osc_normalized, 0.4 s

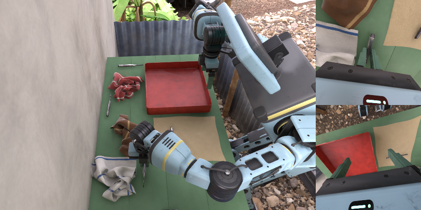R 347 -115 222, 0 0 -100, 0 100 0, 110. L 633 190 33, 0 -1 -100, -100 8 0, 13. Base. Camera 611 736 974, -4 -68 -73, -100 6 0

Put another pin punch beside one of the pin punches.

[0.000, 0.000, 0.000, 0.000, 0.000, 0.000, -1.00, -0.179, -0.154, 0.077, 0.001, -0.001, 0.008, 1.00, 0.000, 0.000, 0.000]
